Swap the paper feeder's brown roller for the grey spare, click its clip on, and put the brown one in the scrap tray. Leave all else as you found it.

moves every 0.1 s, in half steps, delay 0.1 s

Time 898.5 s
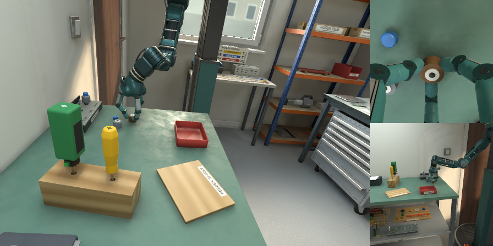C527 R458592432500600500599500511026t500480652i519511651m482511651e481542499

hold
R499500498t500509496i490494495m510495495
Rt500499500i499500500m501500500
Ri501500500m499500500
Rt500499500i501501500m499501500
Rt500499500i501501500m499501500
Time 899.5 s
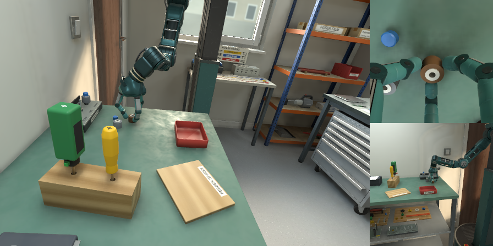C527 R458591431500600500599500511036t500474652i523514652m477513652e481541499

R483458478500484500500t500486500i513507500m487508500
R472464458500476500500t500491500
R463476445500472500500
R463490445500474500500
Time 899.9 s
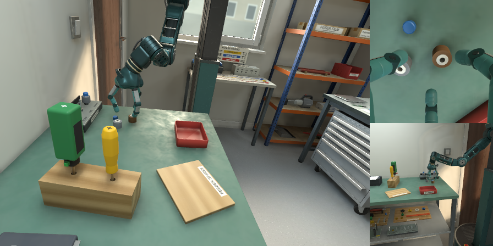C527 R455583426500600500598500522072t500455652i539522652m462522652e479537495

R468502456500480500500m499501501
R481512472498488501500
R493518488
R498514497
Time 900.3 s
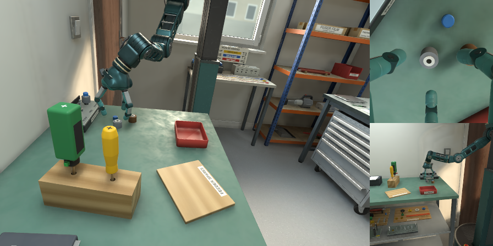C527 R448582417500600501593500536076t500454652i540523652m460523653e475529488

R500506500499500498500
hold
R500500500500500500500
hold
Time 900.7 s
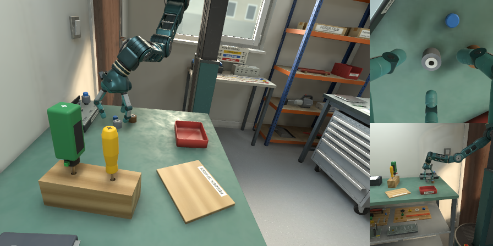C527 R448584416500600500593500536076t500454652i540523652m460523653e475529488

R500500500t500503500i498499501m503498500
R498510501t500508500i493496501m508496500
R498522501t500512500i490494500m511494500
R500530503t500512500i489494500m511494500
R500528500t500512500i489494500m511494500
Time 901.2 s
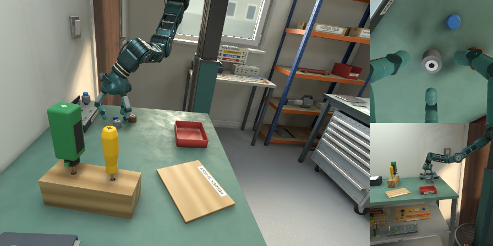C527 R448586417500600500593500536062t500461653i535520653m466520653e475529488

R500520500t500512500i489494500m511494500
R500512500t500511500i489494500m510494500
Rt500507497i491495496m510494496
Rt500502500i498499500m502499500
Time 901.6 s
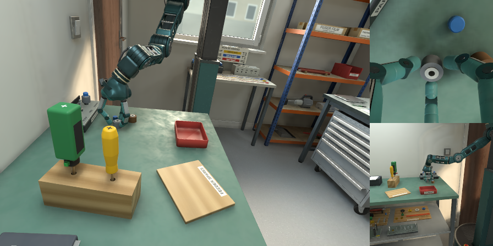C527 R448591417500600500593500536033t500476653i522513653m478512653e475529488

Rt500504499i495497498m506497498
Rt500513495i485491493m516491492
Rt500522489i473484484m527484483
R500498500t500523488i472484482m528484482
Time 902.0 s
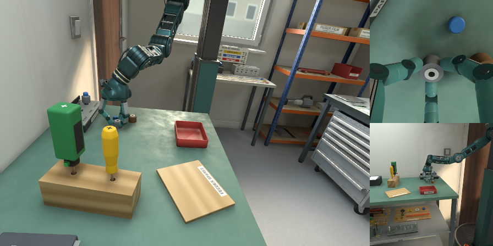C527 R448591417500600500593500536027t500479652i519511652m481511652e475530488

R500494500t500520490i475485485m525486485
R500482500t500517492i479487488m521488488
R498466501t500512495i484491492m515491492
R491446502500504500500i485491493m515491493
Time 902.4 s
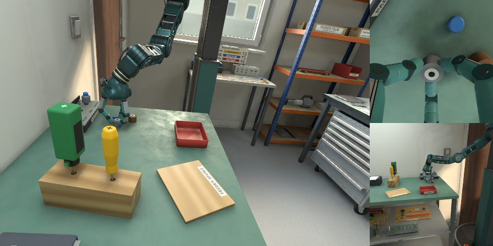C527 R448590417500600500593500536025t500479652i519511652m482510652e475530488

R481432505500510500500t500512495m514492493
R465428507500514500500i485491493
R449436512500514500500t500511495i486491493m514492493
R429446517502514499500i486491493m513492493
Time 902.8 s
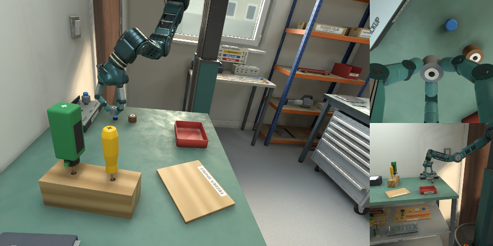C527 R444577418500600499595501531026t500479652i519511652m482511652e473528488

R415458521502516499500i487491494m513492494
R405472521500516500500t500510496m513492494
R405482521500516500500m512492494
R416492519501514502500i487491493
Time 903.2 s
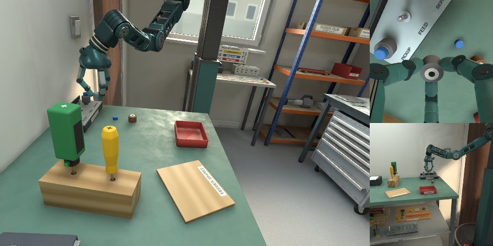C527 R427568421500600499598500520026t500479652i519511652m482511652e464524487

R431498516501510502500i487492494m512493494
R455508510500506500500
R475516507500504500500i488492494
R490518503
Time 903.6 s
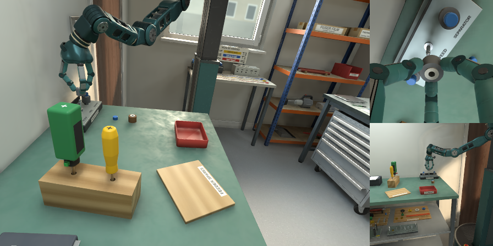C527 R412567425500600500599500512026t500479652i519511652m482511652e456519487

R497516500
R500510500498500501500i488492494m511493495
Ri488492494
R500500500i488492494
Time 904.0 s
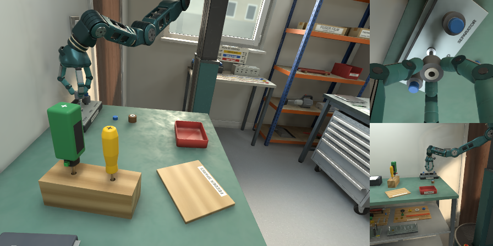C527 R411571425500600500599500511026t500479652i519511652m482511652e455519487

Rt500509496i489492494
Ri489492494
R500504500i489492494
R500508500i489491494
R500512500t500510496i488491494m512493494
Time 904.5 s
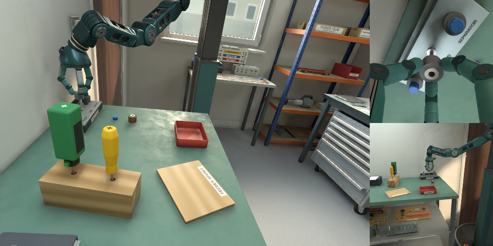C527 R411571425500600500599500511027t500479652i519511652m482511652e455520487

R500512500i488491494
R500510500i488491494
R500510500i488491494
R500510500i488491494
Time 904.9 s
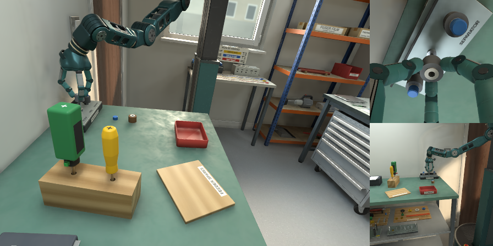C527 R411573425500600500599500511026t500479652i519511652m482511652e455520487

R500512500i488491494
R500512500i488491494
R500510500i488491494
R500510500i488491494
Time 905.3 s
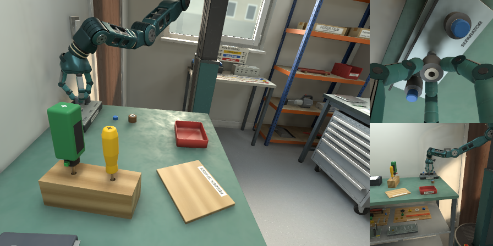C527 R411576425500600500599500511026t500479652i519511652m482511652e455520487

R500512500i489491494
R500512500i489491494
R500510500i489491494
R500510500i489491494m511492494
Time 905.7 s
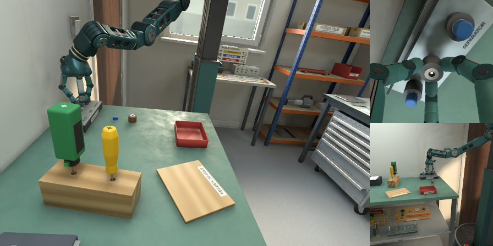C527 R411578425500600500599500511026t500479652i519511652m482511652e455520487

R500510500i489490494m511492494
R500510500i489490494m511492494
R500510500i488490494m511492495
R500506500i488490494m511492495
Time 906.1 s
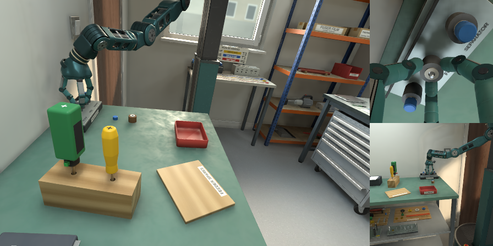C527 R411581425500600500599500511026t500479652i519511652m482511652e455519487

Rt500511495i487490493m512492494
Rt500512495i486489492m514491493
Rt500514494i484488491m516490491
Rt500511495i487490493m513492493
Rt500504498i496497498m504497498
R500500500t500499500i501500500m499500500
Rt500499500i501501500m499501500
Rt500498500i501501500m498501500
Rt500498500i502501500m498501500
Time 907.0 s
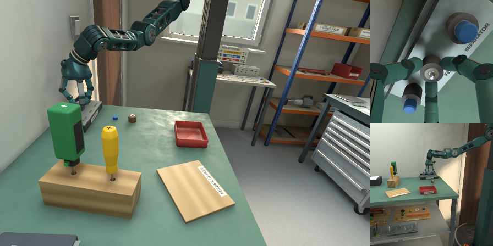C527 R411581425500600500599500511030t500477652i521512652m480511652e455519487

R500498500t500494500i505503500m494503500
R501486502t500489500i509505500m490506500
R501472502t500485500i513508500m487508500
R511462504t500488500m489506500
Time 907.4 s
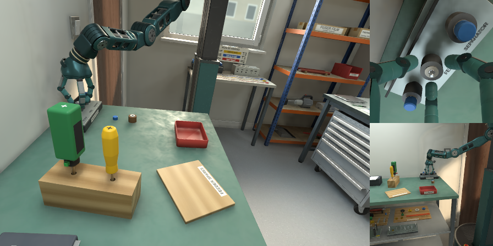C527 R411579425500600500599500511046t500469652i527516652m473516652e455520487

R526460508
R547470512
R564480514
R579494517
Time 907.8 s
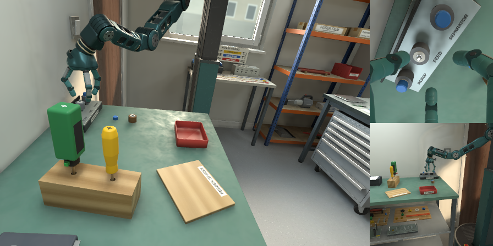C527 R418572426500600499599501511065t500459652i535520652m465520652e459524489

R587508521
R582524520
R565536515
R546548510
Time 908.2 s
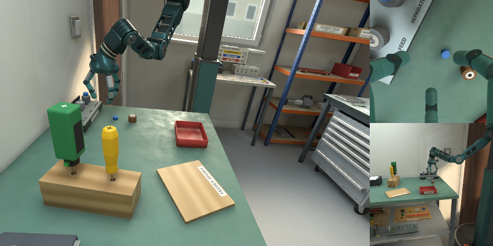C527 R435575430499600499599501511065t500459652i536521652m464521652e468534494

R531556507
R515550503
R507538502
R502520499
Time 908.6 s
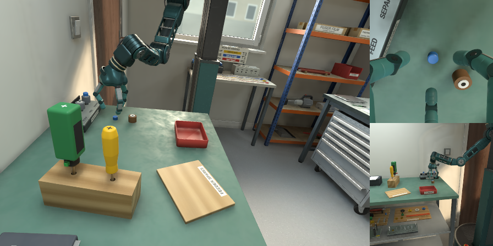C527 R440585432500600500599500511065t500459652i536521652m464521652e472539497

R500508500
hold
hold
R501510502t500505500i495497500m505497500
R502522503t500511500i490494500m510494500
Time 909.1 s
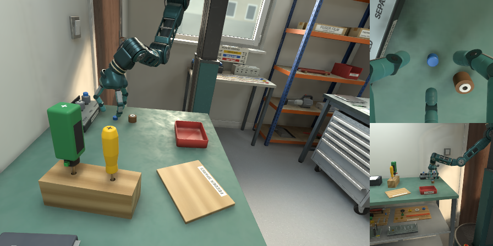C527 R441587431500600500599500511065t500459652i536521652m464521652e473539497

R502528503t500511500i490494500m510494500
R501528502t500511500i490494500m510494500
R500520500t500511500i490494500m510494500
R500512500t500511500i490494500m510494500
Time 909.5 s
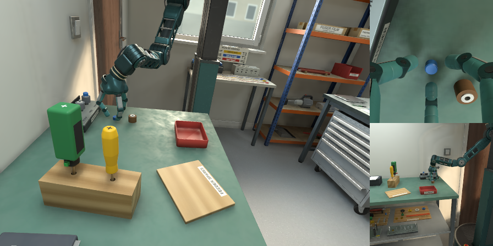C527 R441593432500600500599500511039t500473652i524514653m476514653e473540498

R500506500t500511500i489494500m511494500
Rt500509500i492495500
Rt500507497i491495495m510495495
Rt500515492i480488487m520488487
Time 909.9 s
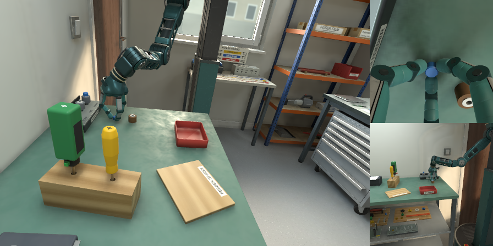C527 R441594432500600500599500511016t500484653i515508653m485508653e473540499

Rt500524485i470483476m530483476
R500498500t500525484i469482475m531482475
R500494500t500524485m530483476
R498480501
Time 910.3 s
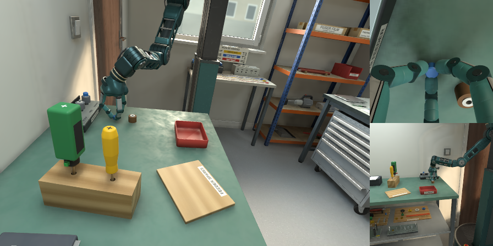C527 R441594432500600500599500511012t500487651i513508651m487507651e473540499

R497464500
R490442497
R481428495
R463428491
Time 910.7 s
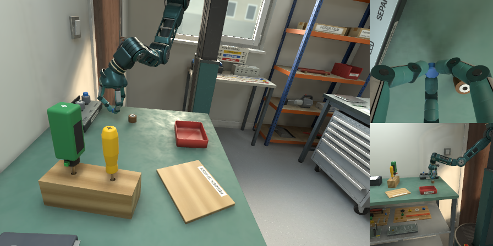C527 R440584432500600499599500511012t500487651i513508651m487507651e472539498

R445436487
R427452484
R411464480
R411478480
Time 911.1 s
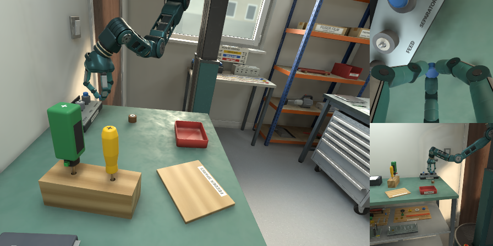C527 R427572429500600500599500511012t500487651i513508651m487507651e466532492

R421490483
R442504487
R464512493
R485516497
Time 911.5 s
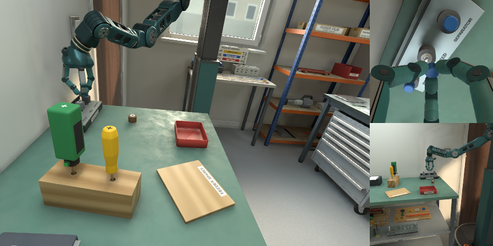C527 R412571425500600500599500511012t500487651i513507651m487507651e456521488

R496516498
hold
R500504500
hold
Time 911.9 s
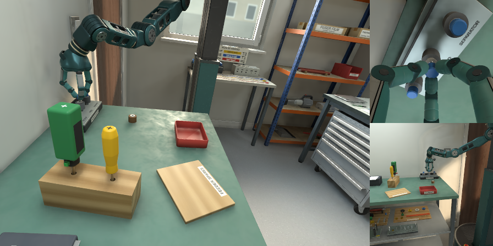C527 R411574425500600500599500511012t500487651i513507651m487507651e455520487

hold
R500504500
R500508500
R500512500
R498512501
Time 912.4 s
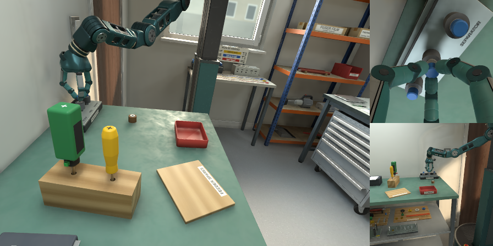C527 R411575425500600500599500511012t500487651i513507651m487507651e455520488

R498512501
R500510500
R500510500
R501514502t500522486i469483476m531484476
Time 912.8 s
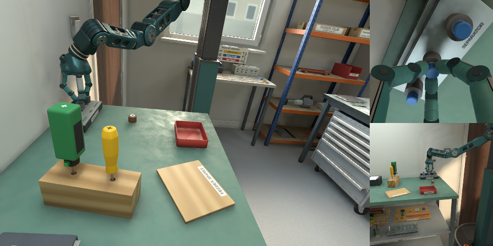C527 R410577425500600500599500511012t500487651i513507651m487507651e455520488

R501516502i469483476m530484477
R501520502i469483476m530484478
R501524502i469483476m530484478
R501526502t500521487i469483476m530485478
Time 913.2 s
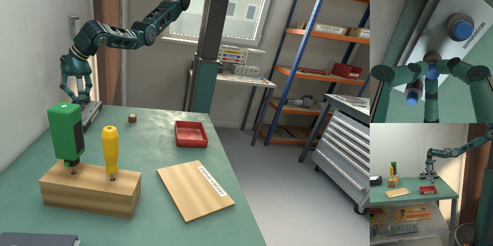C527 R411577425499600499599501511011t500487650i513507651m488507651e455520487

R501518502i469483477m530485478
R501508502
R501500502
R501494502
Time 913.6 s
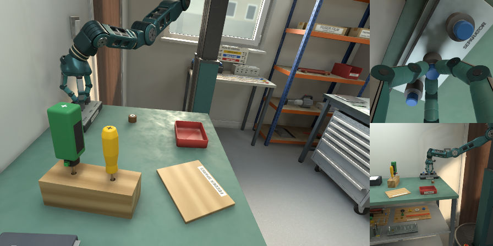C527 R411578425499600499599501511011t500487650i513507651m488507651e455519487

R501492502t500522487i469482476m530483477
hold
hold
R501498502t500512494i483490490m517490490
R501500502t500500499i499500500m501500500
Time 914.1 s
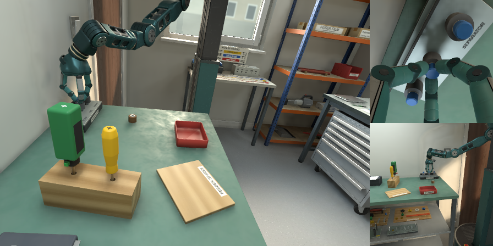C527 R411577425500600500599500511012t500487650i513508651m488507651e455520488

Rt500499500i501500500m499500500
Rt500499500i501501500m499501500
Rt500499499i501501499m499501499
Rt500498499i502501499m498501499
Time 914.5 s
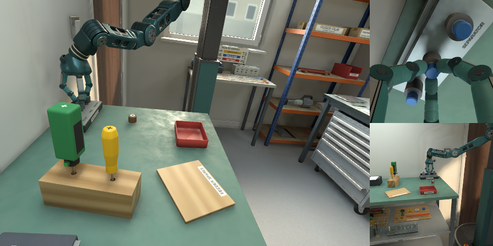C527 R411577425500600499599500511017t500484651i515509652m485508652e455520487

R501488502t500490501i508505500m492505500
R507474502t500483502i513507501m486508501
R528470504t500480502i516509501m483510501
R552476508t500481501i517510501m483510501
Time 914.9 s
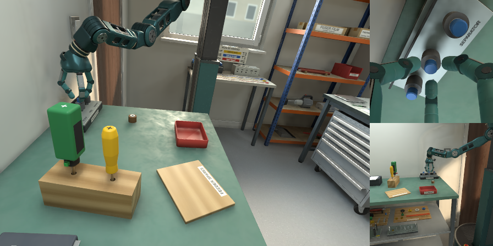C527 R412574425500600499599500511039t500472652i524514652m476514652e456520488

R577484511t500486500i514508500m487508500
R597492514
R608502515t500496500
R611508515m498501500
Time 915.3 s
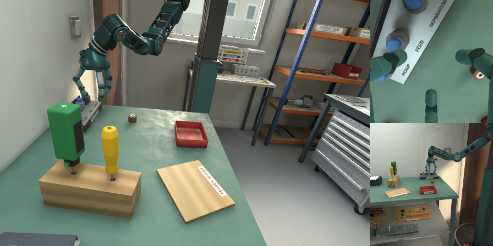C527 R429571427499600499599501511074t500455652i539523653m461522652e464529491

R608516515
R602524514
R585534512
R565542508
